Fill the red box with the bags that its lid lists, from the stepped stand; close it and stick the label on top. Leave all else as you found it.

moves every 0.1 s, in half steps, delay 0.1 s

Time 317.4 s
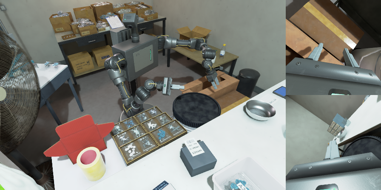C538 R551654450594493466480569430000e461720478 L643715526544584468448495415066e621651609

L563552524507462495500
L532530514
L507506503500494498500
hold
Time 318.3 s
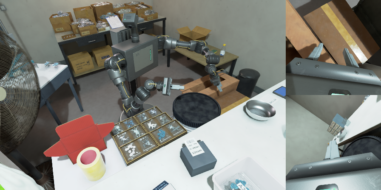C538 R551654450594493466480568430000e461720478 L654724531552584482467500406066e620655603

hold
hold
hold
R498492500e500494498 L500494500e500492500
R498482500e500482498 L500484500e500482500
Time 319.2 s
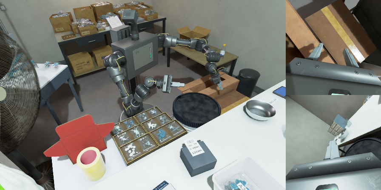C538 R551647450594493466480568430000e461715478 L653717530551584482467500406066e620650603

R500442500e501442486 L500442500e500446500
R500446502e501446494 L500446500e500448500
R500452502e500452500 L500452502e500452500
R500454502e500454502 L500454500e500454500
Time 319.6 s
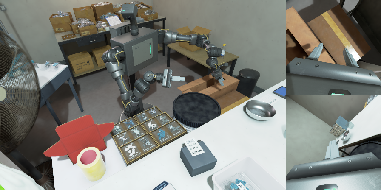C538 R551637450594493466480568430000e461705476 L653707530551584482467500406066e620640603

R500454500e500454500 L500454500e500454500
R500456500e500454502 L500454500e500454500
R498454500e500454500 L500454500e500454500
R498454500e500454502 L500454500e500454500
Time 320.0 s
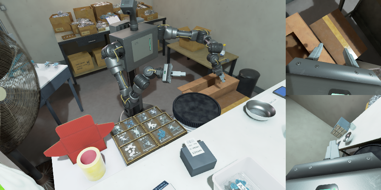C538 R551628450594493466480568430000e461696476 L653698530551584482467500406066e620632603

R500454500e500454502 L500454500e500454500
R500454500e500454502 L500454500e500454500
R500454500e500454502 L500454500e500454500
R500454500e500454500 L500454500e500454500
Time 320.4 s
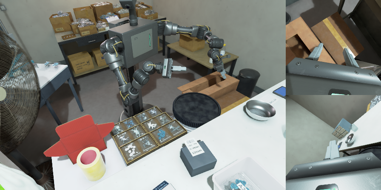C538 R551619450594493466480568430000e461687476 L654689530551584482467500406066e620623603

R500454500e500454500 L500454500e500454500
R500454500e500454500 L498454500e500454500
R498454500e500454500 L498454500e500454500
R500456500e499456506 L500458500e500456500
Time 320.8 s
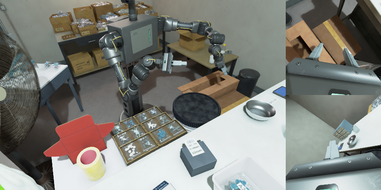C538 R551612450594493466480568430000e461679476 L654682530551584482467500406066e620614603

R500466500e499464518 L500466500e500460502
R500480500e499478518 L500480500
Re498492510
hold
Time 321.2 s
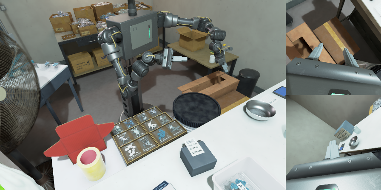C538 R551605450594493466480568430000e461672478 L653675530552584482467500406066e620607603

L500500500
hold
hold
hold
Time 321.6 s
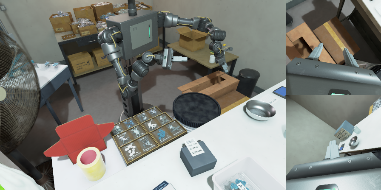C538 R551605450594493466480568430000e461672478 L653675530551584482467500406066e620607603

B495500501
R500500500 B484500504
B471500507
B459500511
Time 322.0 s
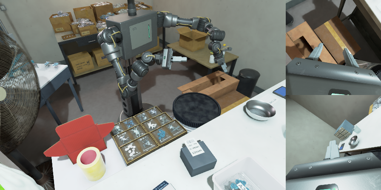C538 R550606452594493467480569430000e459672480 L652676533551584483467501406066e618607605

B449499514
B441499516
B435499516
B432499515
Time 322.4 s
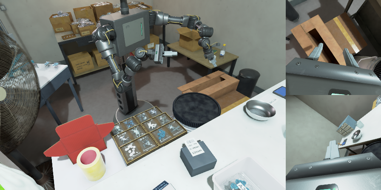C538 R539605472595493470483568429000e449672494 L638675557552584484471500404066e603607625

B431499517
B433499517
B437499516
B443499514
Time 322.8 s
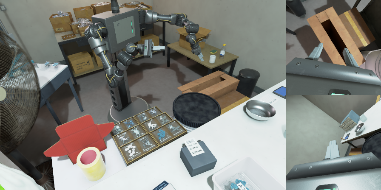C538 R526605493596492474486568428000e433672513 L621675581553584486475500403066e581607651

B452499511
B464500508
B476500505
B488500503
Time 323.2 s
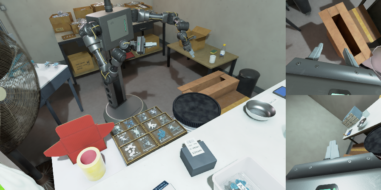C538 R514605510597492478489568428000e422672526 L606674602554584488478500402066e565607669

R505504495 B497500499
B501500491
B500500481
B500500471
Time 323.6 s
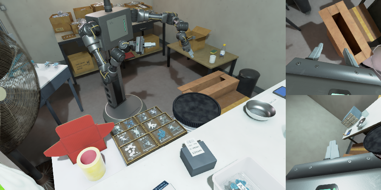C538 R512605511597493477488568428000e419672528 L604675602553584488478500402066e562607671

R494498499 L496496497 B500500462
B500500454
R499502496502502500500 L499500496 B500500448
L498500498 B500500441
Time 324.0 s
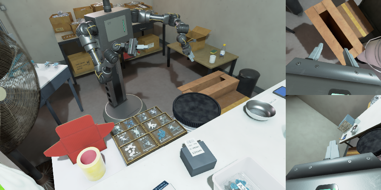C538 R497605500594493466480568430000e409672528 L600675580551584482467500406066e566607655

B500500435
R496498499 B500500429
L498498498 B500500424
B500500420
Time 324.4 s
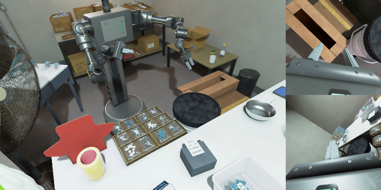C538 R471605486585493448467569436000e391672531 L587675545547584472449500414066e569607627

B500500416
R498500502 B500500414
B500500412
B500500411
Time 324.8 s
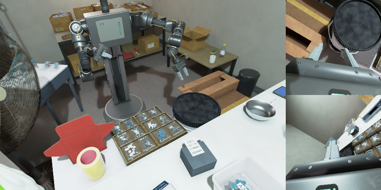C538 R441605477573493432454569444000e369672538 L567675510540584463432500426066e564607590

B500500413
B500500415
B500500417
B500500419
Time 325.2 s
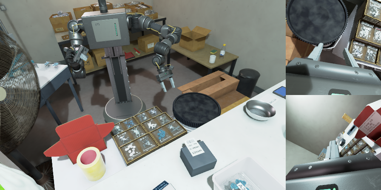C538 R398605476551493414440569459000e348672552 L528675472529584454415500448066e550607554

B500500424
B500500429
B500500434
R502498500 B500500441
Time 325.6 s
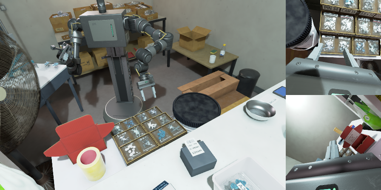C538 R366605482531493405433569473000e334672569 L493675452518584449406500467066e531607526

B500500448
L502500502 B500500457
R502500500 B500500464
L504500501 B500500472
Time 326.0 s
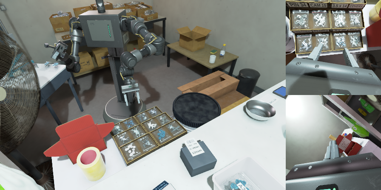C538 R346605491517493402430569483000e326672581 L467675442511584447402500481066e514607509

R504500499 B500500481
L504500501 B500500490
L504500501 B503500499
B512500508
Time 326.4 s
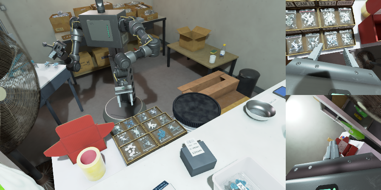C538 R340605494513493401429569486000e324672587 L458675440508584446401500486066e507607503

B524500517
R499502494500498500500 L499504496 B536500524
L499506494 B547501532
R500504490 B556502538
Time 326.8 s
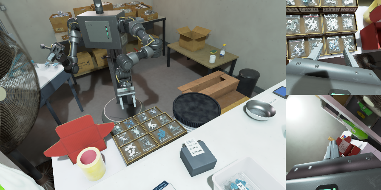C538 R343605481518492402430569482000e323672575 L464675432510584446402500481066e509607499

L504502499 B563502543
B567502542
B569503544
B569503546
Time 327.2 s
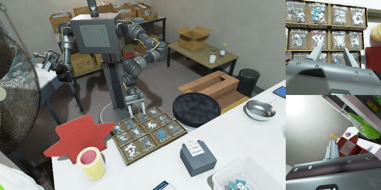C538 R355605448530493405432569474000e322672542 L480675415517584448405500470066e517607487

B567503543
R504498503 B562502538
B555502535
B545501530
